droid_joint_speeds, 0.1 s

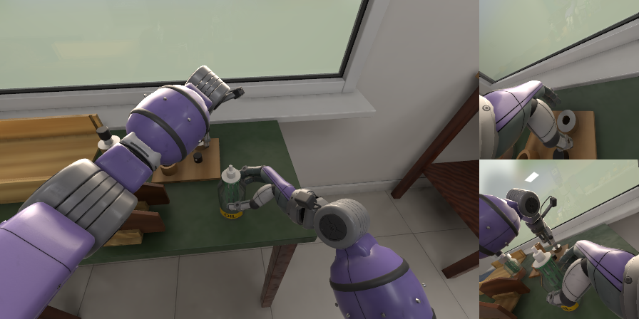R joints 22 13 -7 122 44 -51 42, 467 -38 73, 16 88 -45, 98 -17 1, 53, tips 15 12 124, 21 80 125, 4 81 125, -12 78 122. L joints 90 -2 -51 49 9 -84 69, 689 38 53, 0 0 -100, -86 -51 0, 73, tips 15 -6 124, 23 -92 125, 7 -94 125, -10 -40 66. Torso joints 403. Base. Camera 175 -11 483, 68 -9 -73, -14 -99 0

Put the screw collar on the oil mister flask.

[-0.02, 0.01, 0.00, -0.03, 0.02, 0.03, -0.02, 0.60, 0.000, 0.000, 0.000, 0.000, 0.000, 0.000, 0.000, 0.000, 0.000, 0.000, 0.000, 0.000, 0.04, -0.09, -0.16, -0.37, 0.09, 0.28, 0.07, 0.34, 0.009, -0.058, -0.002, -0.010, -0.025, -0.001, 0.000, -0.046, 0.000, 0.000, 0.000, 0.000, 0.008, 0.000, 0.000, 0.00]
